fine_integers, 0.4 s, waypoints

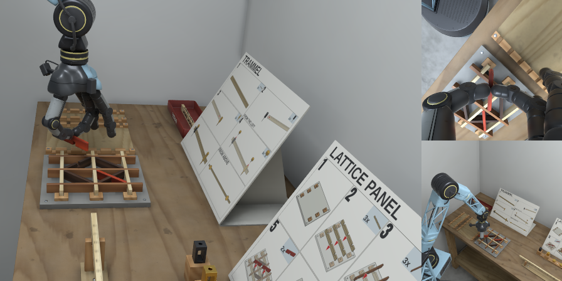R 487 -231 65, 0 1 -100, 92 40 1, 0, tips 0 -15 158, 30 95 176, 0 9 161, -30 94 176. Camera 115 -1386 569, 51 78 -38, 86 -50 11
48700,-23104,6542,-17201,-26266,-126,34,0,-1466,15841,3034,9489,17607,0,898,16059,-3034,9430,17648

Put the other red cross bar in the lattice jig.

48027,-26761,4755,-16165,-26936,60,0,0,-640,15370,3034,9500,17599,0,-499,15156,-3034,9419,17656
